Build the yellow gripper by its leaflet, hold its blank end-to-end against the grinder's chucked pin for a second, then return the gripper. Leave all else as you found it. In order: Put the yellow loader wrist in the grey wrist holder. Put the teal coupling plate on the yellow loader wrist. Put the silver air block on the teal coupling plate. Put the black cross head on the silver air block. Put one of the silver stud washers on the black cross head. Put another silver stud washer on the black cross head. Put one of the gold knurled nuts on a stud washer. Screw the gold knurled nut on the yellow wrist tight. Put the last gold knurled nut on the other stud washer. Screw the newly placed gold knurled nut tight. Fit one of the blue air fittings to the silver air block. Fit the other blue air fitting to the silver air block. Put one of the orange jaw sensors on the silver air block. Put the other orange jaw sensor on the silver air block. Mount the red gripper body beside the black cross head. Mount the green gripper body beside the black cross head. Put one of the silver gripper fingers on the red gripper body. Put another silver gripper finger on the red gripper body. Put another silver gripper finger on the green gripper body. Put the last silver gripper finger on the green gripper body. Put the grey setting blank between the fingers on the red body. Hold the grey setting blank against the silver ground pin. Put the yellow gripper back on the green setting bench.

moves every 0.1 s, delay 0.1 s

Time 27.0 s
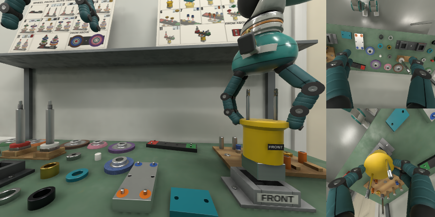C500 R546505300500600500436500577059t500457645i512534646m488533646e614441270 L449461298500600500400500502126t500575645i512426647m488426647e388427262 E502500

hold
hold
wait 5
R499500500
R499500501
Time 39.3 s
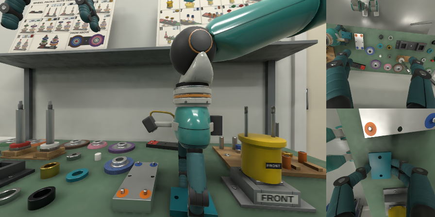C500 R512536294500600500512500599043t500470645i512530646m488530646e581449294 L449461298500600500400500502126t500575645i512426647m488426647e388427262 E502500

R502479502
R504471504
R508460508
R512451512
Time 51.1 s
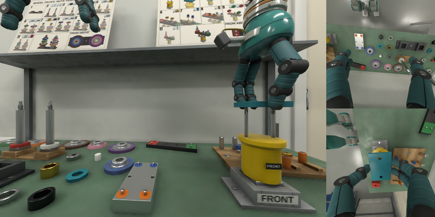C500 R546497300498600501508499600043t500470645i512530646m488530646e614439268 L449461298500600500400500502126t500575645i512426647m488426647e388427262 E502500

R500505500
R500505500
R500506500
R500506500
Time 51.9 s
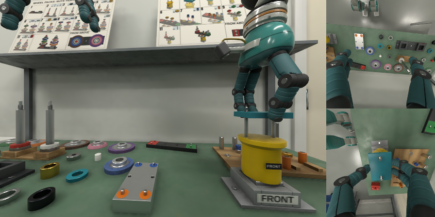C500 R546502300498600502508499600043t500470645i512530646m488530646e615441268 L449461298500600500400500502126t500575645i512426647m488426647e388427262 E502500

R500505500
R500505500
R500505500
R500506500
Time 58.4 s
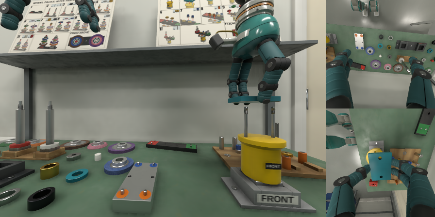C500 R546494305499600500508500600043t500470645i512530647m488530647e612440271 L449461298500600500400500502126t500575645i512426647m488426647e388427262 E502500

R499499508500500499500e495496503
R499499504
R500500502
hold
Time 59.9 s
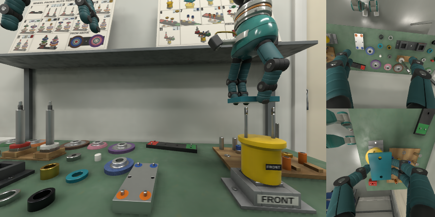C500 R546495303500600501508499600043t500470645i512530647m488530647e612439270 L449461298500600500400500502126t500575645i512426647m488426647e388427262 E502500

R501502489
R500501493501500500500
hold
hold
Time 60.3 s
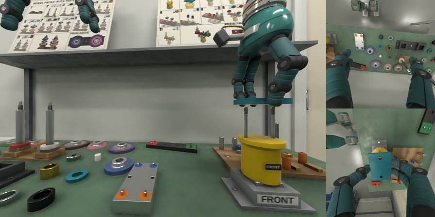C500 R546496300500600503508497600043t500470645i512530647m488530647e614439268 L449461298500600500400500502126t500575645i512426647m488426647e388427262 E502500

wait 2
R500501500
R500502500
R500503500m500490497
R500504500
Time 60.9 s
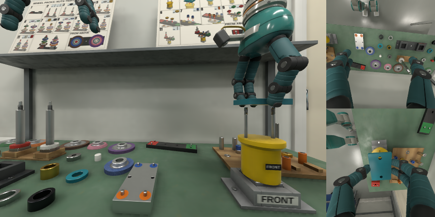C500 R546496300500600503508497600043t500470645i512530647m488530647e614440268 L449461298500600500400500502126t500575645i512426647m488426647e388427262 E502500

R500505500
R500505500
R500505500
R500505500
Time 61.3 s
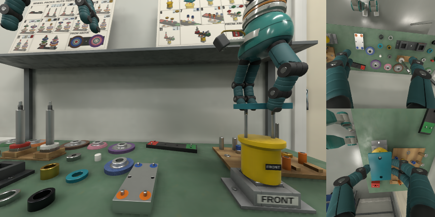C500 R546498300500600503508498600043t500470645i512530647m488530646e614440268 L449461298500600500400500502126t500575645i512426647m488426647e388427262 E502500

R500505500
R500506500
R500506500
R500505500
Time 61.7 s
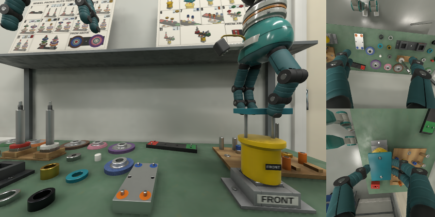C500 R546500300500600503508497600043t500470645i512530647m488530646e614441269 L449461298500600500400500502126t500575645i512426647m488426647e388427262 E502500

R500505500
R500505499
R500505499
R500505500
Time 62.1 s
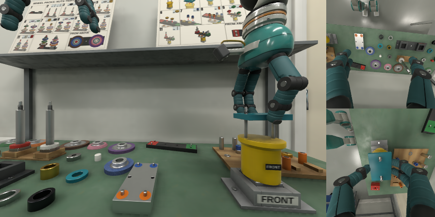C500 R546503300500600503508498600043t500470645i512530647m488530646e614442269 L449461298500600500400500502126t500575645i512426647m488426647e388427262 E502500

R500506500
R500505500
R500505500
R500505500
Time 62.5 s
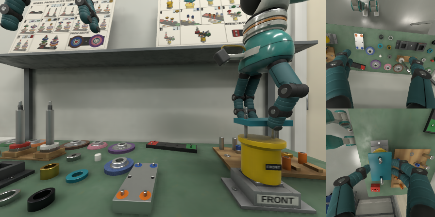C500 R546505300500600502508498600043t500470645i512530647m488530646e615443270 L449461298500600500400500502126t500575645i512426647m488426647e388427262 E502500

R500505500
R500505500
R500506500
R500506500
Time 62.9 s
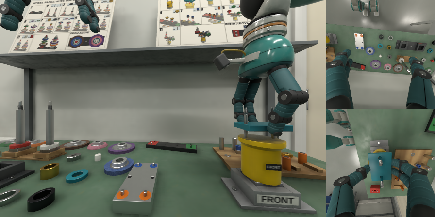C500 R546507300500600503508497600043t500470645i512530647m488530646e615444270 L449461298500600500400500502126t500575645i512426647m488426647e388427262 E502500

R500505500e499499500
R500505500e499499500
R500505500e499501501
R500505500e500502501
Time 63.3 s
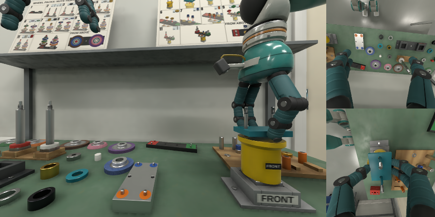C500 R546510300500600502508498600043t500470645i512530647m488530646e614444270 L449461298500600500400500502126t500575645i512426647m488426647e388427262 E502500

R500504500e499501501
R500500500
hold
hold
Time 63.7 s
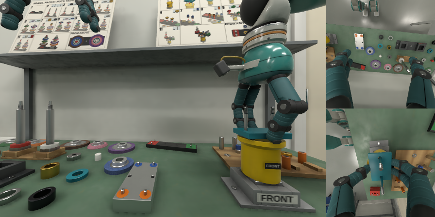C500 R546510300500600503508497600043t500470645i512530646m488530646e615444270 L449461298500600500400500502126t500575645i512426647m488426647e388427262 E502500

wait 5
R500501500
R500502500
R500503500
R500504500
R500505500
R500500500500500500500
hold
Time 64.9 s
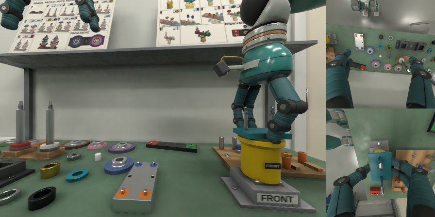C500 R546510300499600503508497600043t500470645i512530646m488530646e615444270 L449461298500600500400500502126t500575645i512426647m488426647e388427262 E502500

hold
hold
hold
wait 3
R500501500499500500500
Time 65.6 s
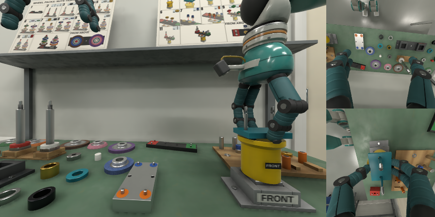C500 R546510300499600503508497600043t500470645i512530646m488530646e615444270 L449461298500600500400500502126t500575645i512426647m488426647e388427262 E502500

R500502500
R500503500
R500504500
R501505499
R501506499
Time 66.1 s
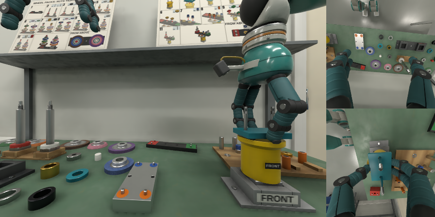C500 R546510300499600503509497600043t500470645i512530646m488530646e615444271 L449461298500600500400500502126t500575645i512426647m488426647e388427262 E502500

hold
R500500500500500500500
hold
hold
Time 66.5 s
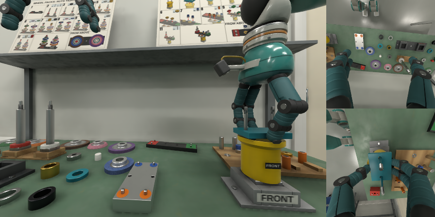C500 R546510300499600503508497600043t500470645i512530646m488530646e615444270 L449461298500600500400500502126t500575645i512426647m488426647e388427262 E502500

hold
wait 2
R501499500499500499500
R501497500
R500493500500500500500
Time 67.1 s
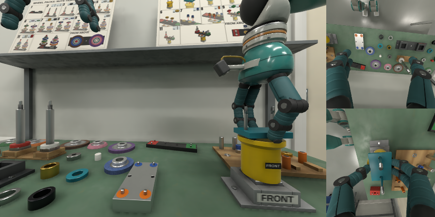C500 R546510300500600502509498600043t500470645i512530646m488530646e615444270 L449461298500600500400500502126t500575645i512426647m488426647e388427262 E502500

R500490500
R500488500
R499486500
R500486500
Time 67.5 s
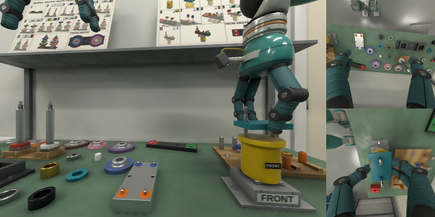C500 R546506300500600503508497600043t500470645i512530646m488530646e614443270 L449461298500600500400500502126t500575645i512426647m488426647e388427262 E502500

R500486500
R500486500
R500486500
R500486500
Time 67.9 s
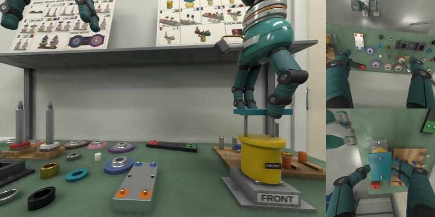C500 R546500300500600503508497600043t500470645i512530646m488530646e614441269 L449461298500600500400500502126t500575645i512426647m488426647e388427262 E502500

R500487501
R500490506
R499494511499500499500
R499497513498500499500
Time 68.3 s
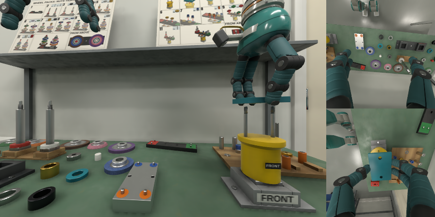C500 R546495302500600502508498600043t500470645i512530646m488530646e614440269 L449461298500600500400500502126t500575645i512426647m488426647e388427262 E502500

R500498513498499499500
R500497512
R500497511e494497504
R500498508
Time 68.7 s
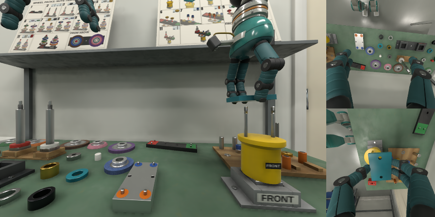C500 R546494307501600500508500600043t500470645i512530646m488530646e611440272 L449461298500600500400500502126t500575645i512426647m488426647e388427262 E502500

R500499505500500500500
hold
hold
hold
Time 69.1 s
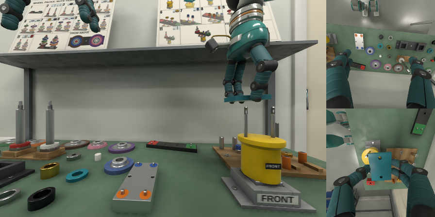C500 R546493309501600500508500600043t500470645i512530646m488530646e610439272 L449461298500600500400500502126t500575645i512426647m488426647e388427262 E502500

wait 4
R500500498
R500501495
R500502490500500501500
R500503486501500502500
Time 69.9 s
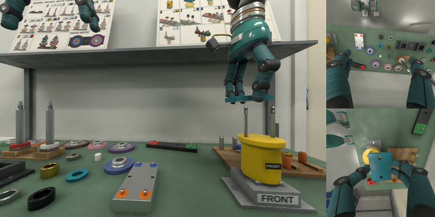C500 R546494307501600500508500600043t500470645i512530646m488530646e610439272 L449461298500600500400500502126t500575645i512426647m488426647e388427262 E502500

R500503485501500502500
R500503486501500502500i500489498m500491499
R500502489
R500501493
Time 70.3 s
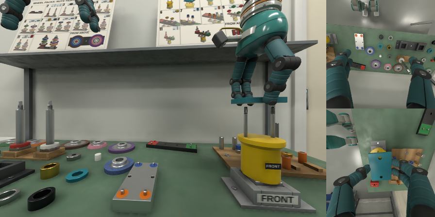C500 R546495301498600502508498600043t500470645i512530647m488530646e614440268 L449461298500600500400500502126t500575645i512426647m488426647e388427262 E502500

R500500497500500501500
hold
hold
hold
